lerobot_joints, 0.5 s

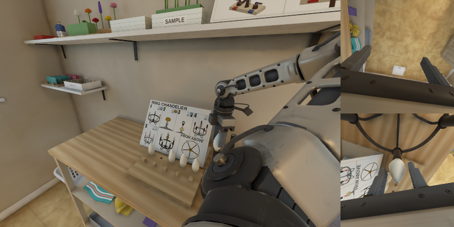R joints 44 140 -73 112 -62 64 118, 127 -574 1066, 0 0 -100, -54 84 0, 47. L joints 149 14 -119 75 -34 98 -130, 398 66 1327, 0 0 -100, 0 100 0, 110. Torso joints 478. Base. Head -62 24. Camera 83 -82 1386, 43 -81 -41, -88 -47 0
{"right_j1.pos": 43.7, "right_j2.pos": 139.9, "right_j3.pos": -73.4, "right_j4.pos": 111.5, "right_j5.pos": -61.9, "right_j6.pos": 64.1, "right_j7.pos": 117.8, "right_grip.pos": 42, "left_j1.pos": 149.2, "left_j2.pos": 13.9, "left_j3.pos": -119.1, "left_j4.pos": 75.5, "left_j5.pos": -33.6, "left_j6.pos": 98.2, "left_j7.pos": -129.7, "left_grip.pos": 100, "t1.pos": 478.2, "forward.pos": 0.0, "left.pos": 0.0, "turn_left.pos": 0.0, "pan.pos": -62.0, "tilt.pos": 24.0}

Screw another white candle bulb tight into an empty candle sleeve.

{"right_j1.pos": 55.9, "right_j2.pos": 137.8, "right_j3.pos": -61.6, "right_j4.pos": 106.9, "right_j5.pos": -65.3, "right_j6.pos": 86.3, "right_j7.pos": 85.2, "right_grip.pos": 42, "left_j1.pos": 149.1, "left_j2.pos": 13.9, "left_j3.pos": -119.1, "left_j4.pos": 75.5, "left_j5.pos": -33.6, "left_j6.pos": 98.1, "left_j7.pos": -129.7, "left_grip.pos": 100, "t1.pos": 478.7, "forward.pos": -0.2, "left.pos": 0.0, "turn_left.pos": 0.0, "pan.pos": -62.0, "tilt.pos": 24.0}
